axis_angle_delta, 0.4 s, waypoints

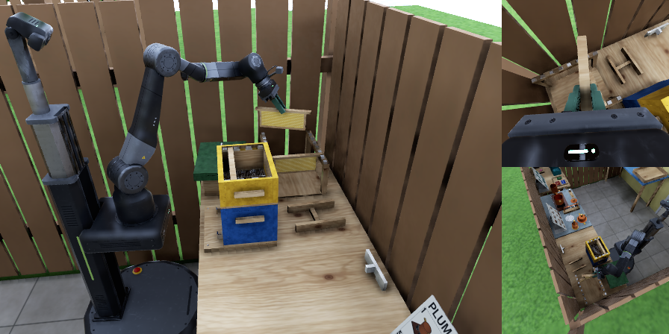R 665 257 369, 56 -16 -81, -29 -96 -1, 19. Base. Camera 483 -1147 948, 3 85 -52, 100 -5 -3

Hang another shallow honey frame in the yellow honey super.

position: -6.6 -11.8 3.2; rotation: -0.02 0.00 -1.00 28.1; gripper: 0.0
base: 0.0 0.0 0.0
